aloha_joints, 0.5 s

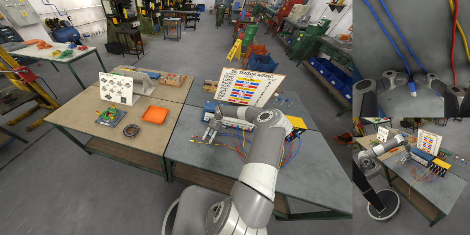R joints 21 70 40 79 -67 59 -142, 699 42 3, 0 0 -100, -94 34 0, 9, tips 0 -18 157, 30 125 157, 0 14 160, -30 125 157. Torso joints 841. Base. Camera 15 179 889, 64 19 -74, 29 -96 0
[0.362, 1.216, 0.690, 1.374, -1.165, 1.025, -2.479, 0.06, 0.000, -0.018, 0.157, 0.030, 0.125, 0.157, 0.000, 0.014, 0.160, -0.030, 0.125, 0.157, 0.841, 0.000, 0.000, 0.000]

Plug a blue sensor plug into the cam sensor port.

[0.371, 1.193, 0.696, 1.388, -1.156, 1.032, -2.482, 0.00, 0.000, -0.008, 0.153, 0.030, 0.114, 0.165, 0.000, 0.001, 0.152, -0.030, 0.111, 0.168, 0.841, 0.000, 0.000, 0.000]
